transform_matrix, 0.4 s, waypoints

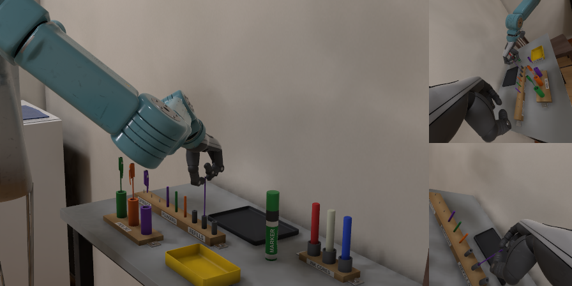R 517 -112 902, 10 4 -99, 94 33 11, 4, tips 17 33 106, 18 61 108, 6 43 74. L 412 215 1007, 7 -8 -99, -66 75 -11, 5, tips 18 -32 106, 18 -61 108, 6 -43 74. Base. Camera -284 -1341 1384, 54 80 -26, 83 -55 1
right matrix: -0.334 0.937 0.102 0.517 0.942 0.332 0.036 -0.112 -0.001 0.108 -0.994 0.902; gripper: 0.004; thumb: 0.017 0.033 0.106; index: 0.018 0.061 0.108; middle: 0.006 0.043 0.074
left matrix: -0.750 -0.657 0.074 0.412 -0.661 0.746 -0.080 0.215 -0.003 -0.109 -0.994 1.007; gripper: 0.005; thumb: 0.018 -0.032 0.106; index: 0.018 -0.061 0.108; middle: 0.006 -0.043 0.074
base: 0.000 0.000 0.000

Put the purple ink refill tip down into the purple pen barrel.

right matrix: -0.334 0.937 0.102 0.518 0.942 0.332 0.035 -0.113 -0.001 0.108 -0.994 0.901; gripper: 0.002; thumb: 0.017 0.035 0.106; index: 0.018 0.057 0.107
left middle: 0.006 -0.043 0.075
